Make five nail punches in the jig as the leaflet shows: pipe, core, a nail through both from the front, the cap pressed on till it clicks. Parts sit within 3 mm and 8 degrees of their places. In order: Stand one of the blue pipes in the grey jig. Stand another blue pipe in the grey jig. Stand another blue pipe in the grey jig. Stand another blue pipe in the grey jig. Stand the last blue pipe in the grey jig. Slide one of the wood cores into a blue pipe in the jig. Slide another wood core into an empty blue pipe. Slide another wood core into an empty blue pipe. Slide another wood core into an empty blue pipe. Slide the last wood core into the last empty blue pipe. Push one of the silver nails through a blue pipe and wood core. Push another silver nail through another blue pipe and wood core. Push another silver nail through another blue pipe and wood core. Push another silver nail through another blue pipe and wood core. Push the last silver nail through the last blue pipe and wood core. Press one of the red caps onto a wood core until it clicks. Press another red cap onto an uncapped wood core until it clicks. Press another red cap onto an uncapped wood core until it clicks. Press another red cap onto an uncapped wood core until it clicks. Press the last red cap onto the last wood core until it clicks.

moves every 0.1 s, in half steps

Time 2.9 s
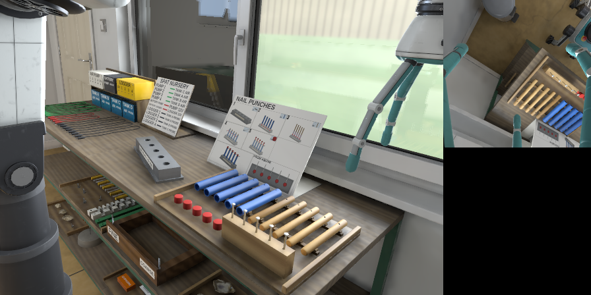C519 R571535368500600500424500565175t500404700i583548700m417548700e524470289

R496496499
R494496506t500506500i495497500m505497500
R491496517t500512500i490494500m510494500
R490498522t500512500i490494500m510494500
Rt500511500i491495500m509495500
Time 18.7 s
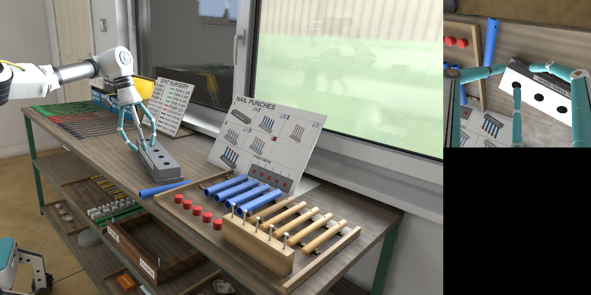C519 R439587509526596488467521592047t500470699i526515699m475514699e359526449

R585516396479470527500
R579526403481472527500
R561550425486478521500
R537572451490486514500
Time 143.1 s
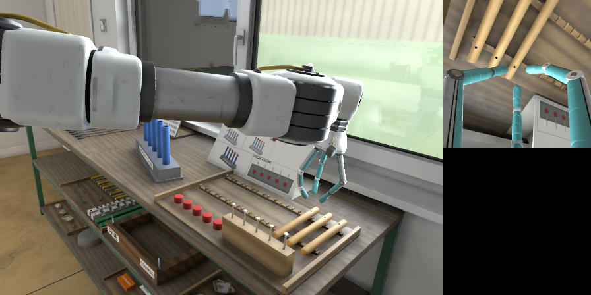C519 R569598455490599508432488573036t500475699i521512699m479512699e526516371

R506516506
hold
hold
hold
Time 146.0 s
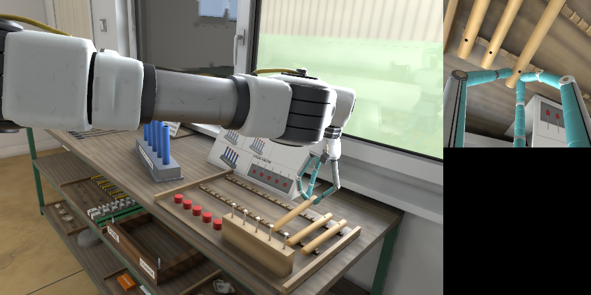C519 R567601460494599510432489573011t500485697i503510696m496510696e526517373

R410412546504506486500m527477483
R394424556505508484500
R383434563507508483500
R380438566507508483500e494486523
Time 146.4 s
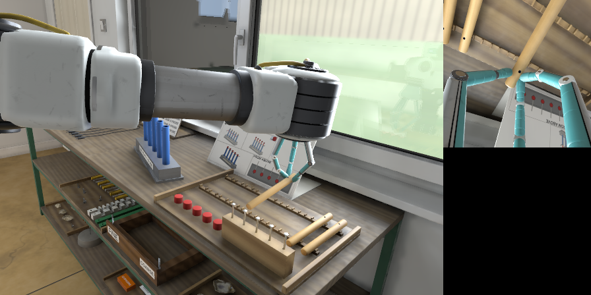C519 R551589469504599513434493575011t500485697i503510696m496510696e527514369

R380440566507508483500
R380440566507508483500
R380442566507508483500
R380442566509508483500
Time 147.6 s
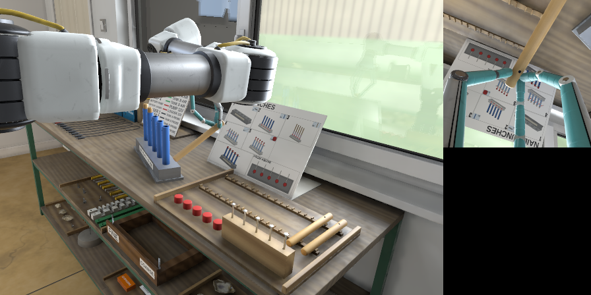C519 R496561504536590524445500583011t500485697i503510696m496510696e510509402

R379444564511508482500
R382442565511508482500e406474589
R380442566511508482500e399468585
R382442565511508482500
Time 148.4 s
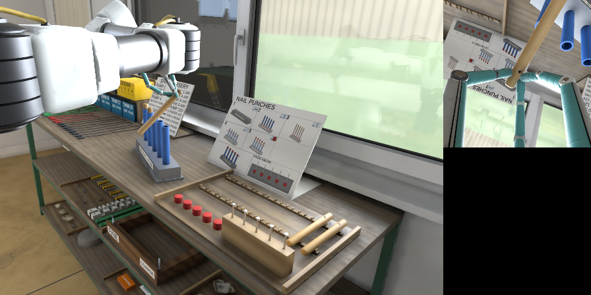C519 R459543527555578529452501588011t500485697i503510696m496510696e474500429

R388448559511506482500
R403452551510506484500
R422460540509504487500e385480521
R447472527
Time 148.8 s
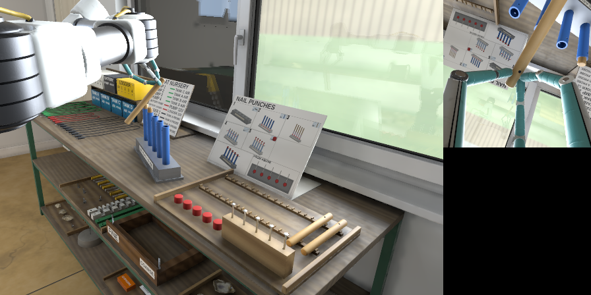C519 R444535535562572530455501589011t500485697i503510696m496510696e451497436

R471484513505500494500
hold
hold
R498496499
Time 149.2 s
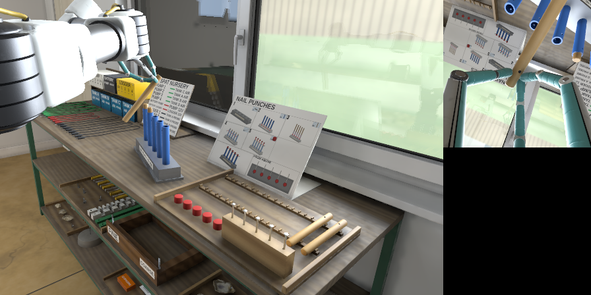C519 R442534537564570532455500589011t500485697i503510696m496510696e446496437

hold
hold
R499492509505498494500
R500486521511496488500
R502476535516494478500
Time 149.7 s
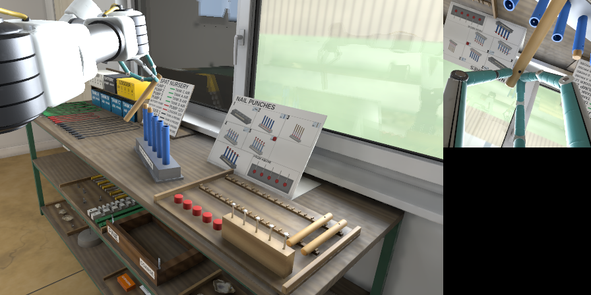C519 R443533538565568534454499589011t500485697i503510696m496510696e445496437

R506470546521492473500
R506466555524490468500
R508464560527490465500
R507468558527490465500
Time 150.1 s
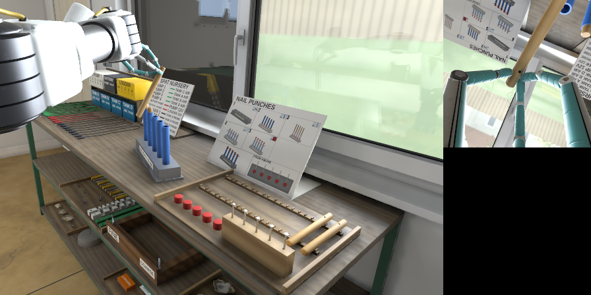C519 R445527548573552544450497587011t500485697i503510696m496510696e440497438

R506472555525490467500
R504486541519492473500
R504500526513494481500
R500506513
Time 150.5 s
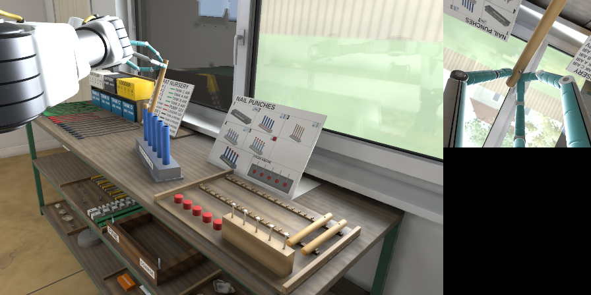C519 R446524556578535552446495584011t500485697i503510696m496510696e435501438

hold
hold
R499498498502498499500
hold
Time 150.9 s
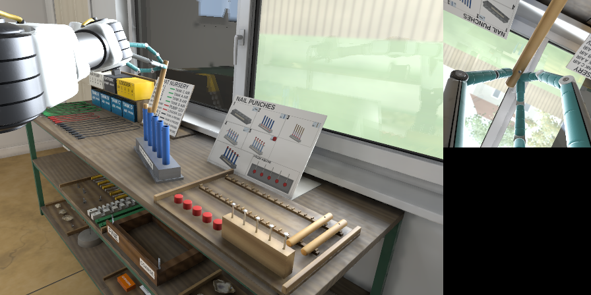C519 R446524557578532554445495583011t500485697i503510696m496510696e435502438

hold
R497496497
R496500495500498500500
R498504494498496501500
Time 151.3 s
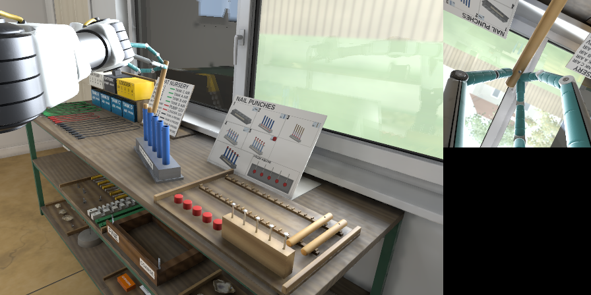C519 R447524557578532554444494583011t500485697i503510696m496510696e436502438

R500510494499494502500
R501512496
R499512496e502502501
R495512497
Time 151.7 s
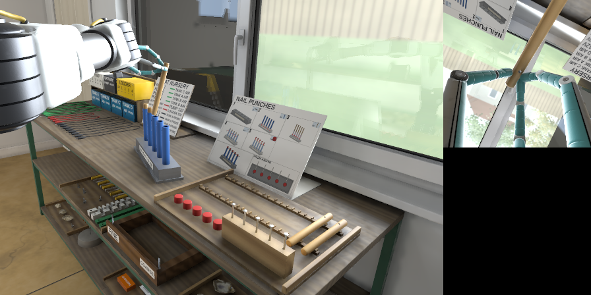C519 R447527557576533556442494581011t500485697i503510696m496510696e440502438

R498508499
R502506499
R504504499501500498500
R499502496503500495500
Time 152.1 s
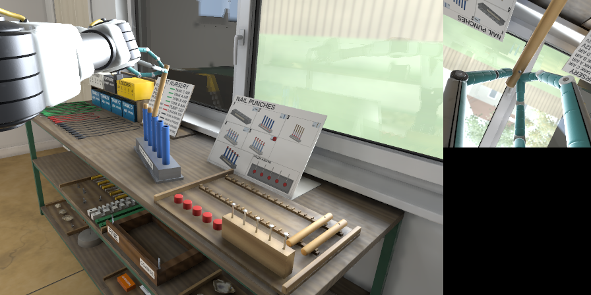C519 R447528558576533556442494581011t500485697i503510696m496510696e439502438

R486502490507500488500
R468502483510500478500
R453508475514500471500
R443512471515500468500
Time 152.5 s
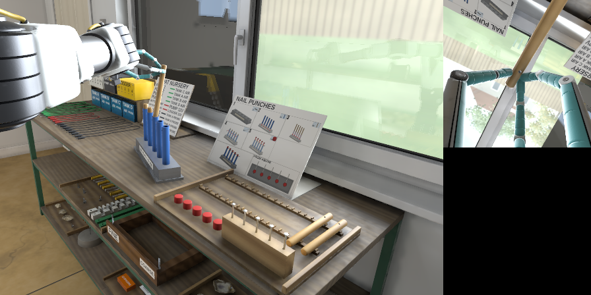C519 R444529556579523557442496581011t500485697i503510696m496510696e438505438

R451512475515500473500
R469508482
hold
hold
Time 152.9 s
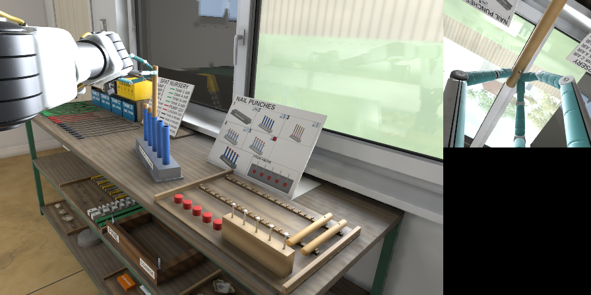C519 R438530553580510559441498581011t500485697i503510696m496510696e434509438

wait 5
R499498498
hold
hold
hold
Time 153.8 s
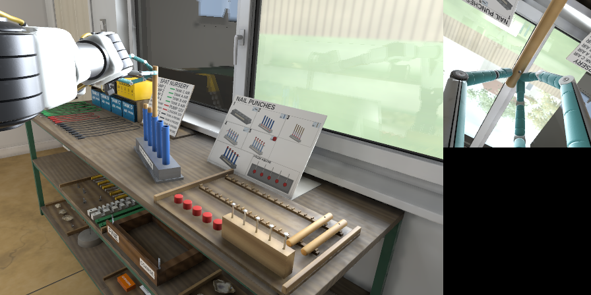C519 R438530553581510558441498581011t500485697i503510696m496510696e434509438

R497498497
hold
R497500497
R492516494501500496500
R487536491504500493500
R485564492
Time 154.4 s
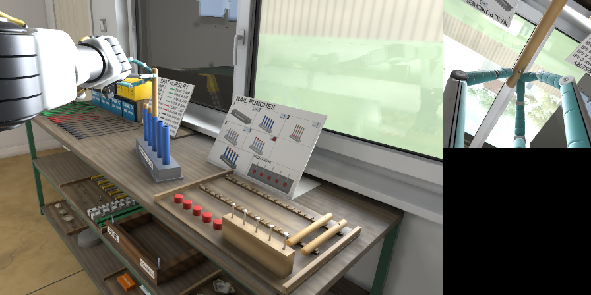C519 R437533553581508558441499581011t500485697i503510696m496510696e434511438

R489582493503500495500e469558495
R495600497e464566490
R502606499
R503604503e448590480
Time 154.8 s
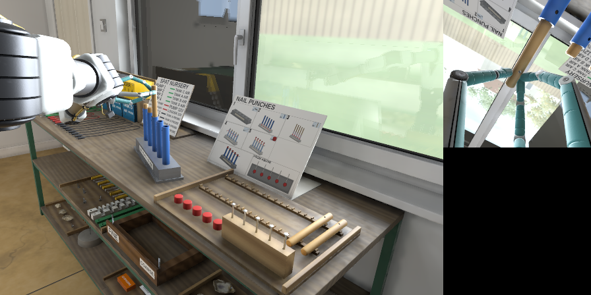C519 R437550553581506558442499581011t500485697i503510696m496510696e429521437

R506594506e439594473
R506578505
R505558503
R502534501
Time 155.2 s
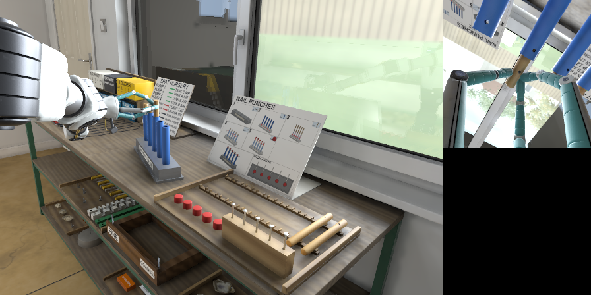C519 R438563554581506558442499581011t500485697i503510696m496510696e420534432

R499516498
hold
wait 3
Rt500527490i476480485m524480486
Rt500512496i492489495m508490495
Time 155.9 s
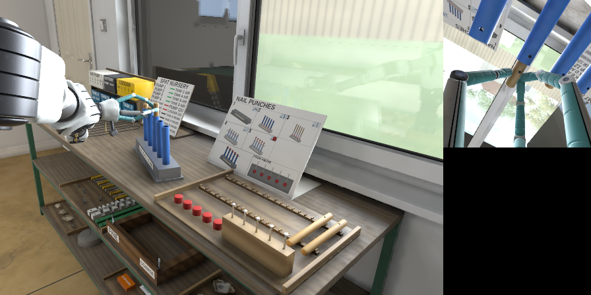C519 R438564554581506558441499581011t500485697i504509696m496510696e416537431

Rt500495501i511501502m489501502
Rt500489502i518505503m482505503
Rt500489502i518505503m482504503
Rt500492502i513503502m487503502
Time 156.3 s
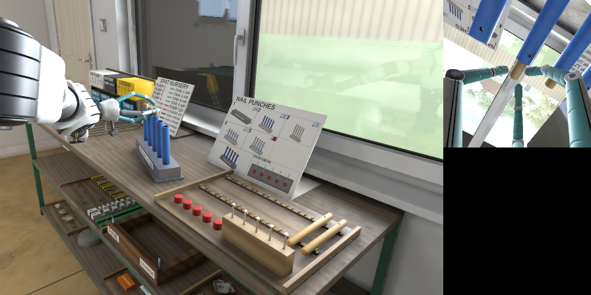C519 R438564555581506558441499581035t500475699i519513699m481513699e416537431

Rt500498501i504500501m496500501
Rt500501500
R495496491i499500500m501500500
R488496487
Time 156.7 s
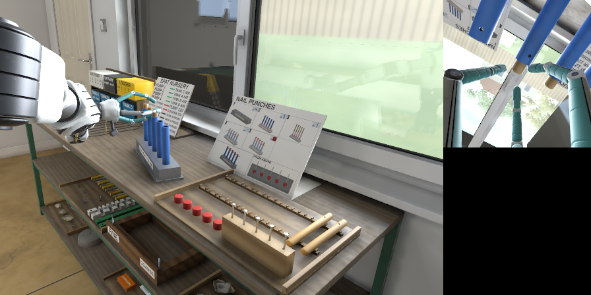C519 R438564554581506558441499581041t500473700i523513700m477513700e416537431

R485494484
hold
hold
hold
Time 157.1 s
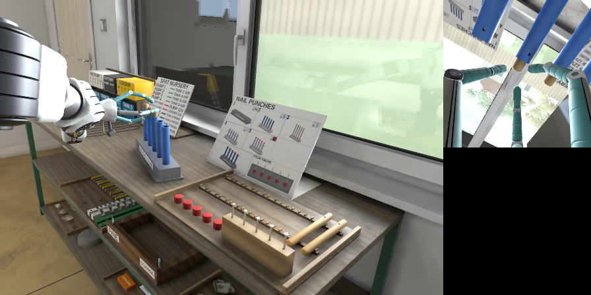C519 R436564553581506559441499581041t500473700i523513700m477513699e419535432

hold
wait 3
R500496494
hold
R500496494
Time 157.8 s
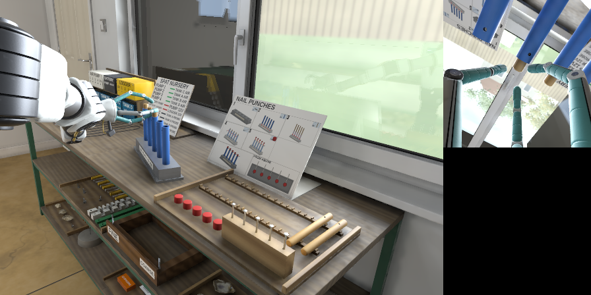C519 R436564553581506559441499581041t500473700i523513700m477513699e419535432

hold
hold
R480492481
R466486464498500501500
R476474449495500506500
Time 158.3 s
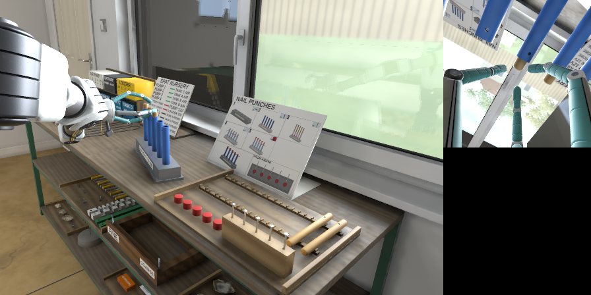C519 R434564551581506559441499581041t500473700i523513700m477513699e421534433

R498456440493500511500e608460519
R532448434490498514500
R566448430487498519500e662450503
R594456425484498524500e674446488
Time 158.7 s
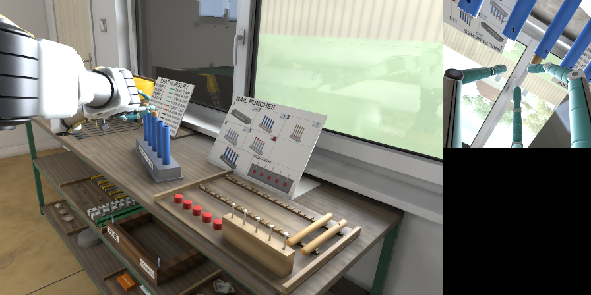C519 R437558541579515559440499580041t500473700i523513700m477513699e443526435

R612470422483498526500e677452471
R620482419481498527500e671464456
R622490419479498527500e663474444
R622496419479498527500e653482432
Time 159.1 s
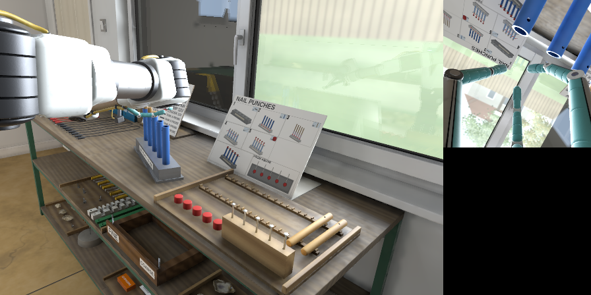C519 R455556529574533558439498579041t500473700i523513700m477513699e472519430

R620504421479498527500e644486423
R619510424479496527500
R615522425479496527500
R615530425481496527500
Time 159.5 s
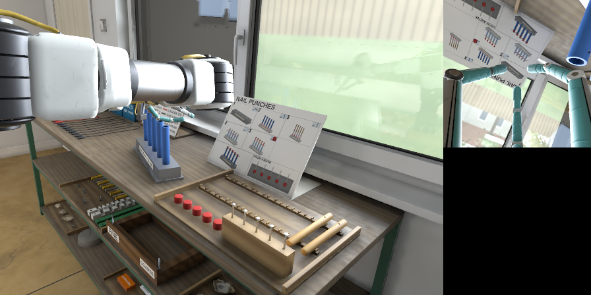C519 R475559516566551555437498578041t500473700i523513700m477513699e495517416

R613534426480498525500e606496396
R613536426480496525500e598498390
R614534428481496527500e589500387
R616536427479496527500e581498383
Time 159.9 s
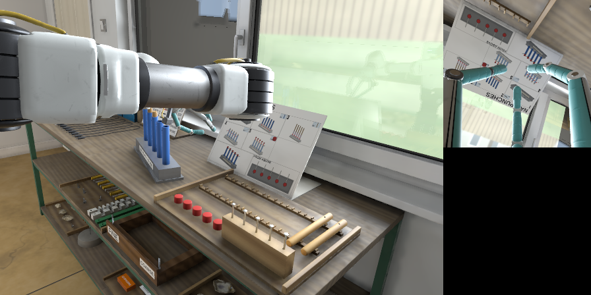C519 R493566504556565550436497576041t500473700i523513700m477513699e512517398

R616536427481496527500e571494384
R616538427481496527500e563490385
R616536427481496527500e554484389
R616538427481496527500
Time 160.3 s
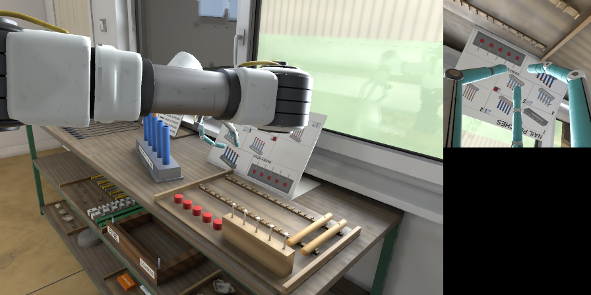C519 R512574492544578543434496575041t500473700i523513700m477513699e523516380

R616536429481496527500
R616538429481496527500
R616538429481496527500
R616538429481496527500
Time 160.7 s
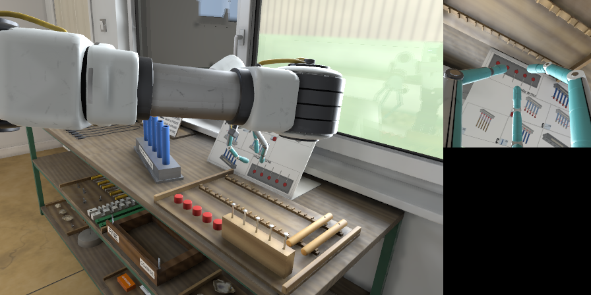C519 R531581480531588535433494574041t500473700i523513700m477513699e528513365

R616538429481496527500
R616538429481496527500
R616538429481496527500
R616540427481494527500e501496498
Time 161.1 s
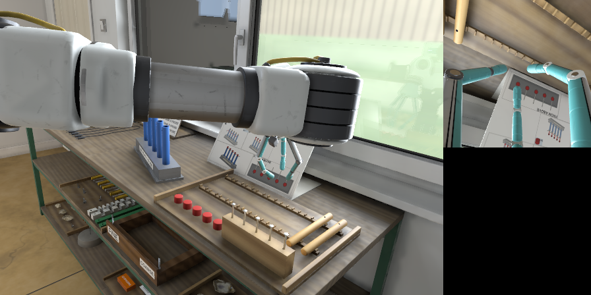C519 R549589468516595525433492574041t500473700i523513700m477513699e530512357

R616540427481494527500e498498513
R614538429482496524500e494502529
R607536434482496524500
R595532442484496522500
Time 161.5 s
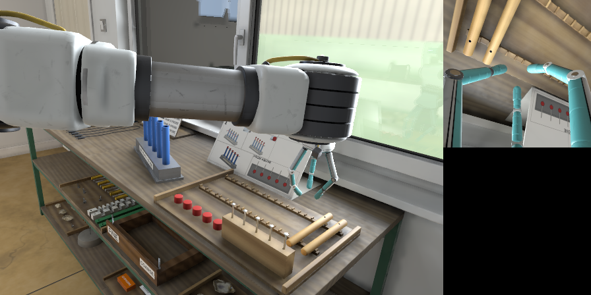C519 R567596456501599515432489573041t500473700i523513700m477513699e529512360

R577526451486496517500
R553518463491498511500
R528508477
hold
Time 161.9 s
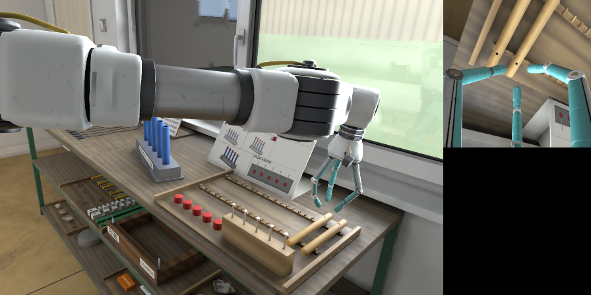C519 R578600449492599509432487572041t500473700i523513700m477513699e527514369

hold
hold
hold
hold
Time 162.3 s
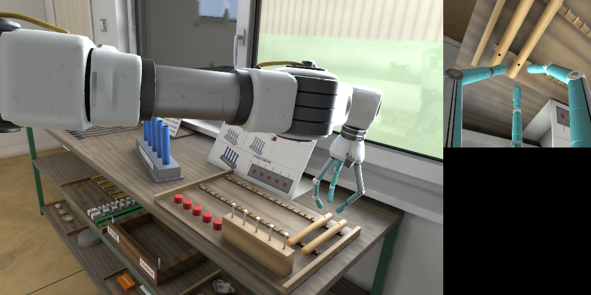C519 R578600449492599509432488572041t500473700i523513700m477513699e527514369

R496496499500500500500
R494496500
hold
R494494500
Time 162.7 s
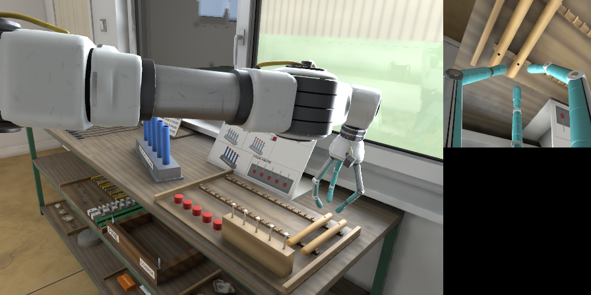C519 R578600449492599509432488572041t500473700i523513700m477513699e527514369

hold
hold
hold
R494520500t500502500i498499500m501499500
R490544503t500504499i495497499m505497499
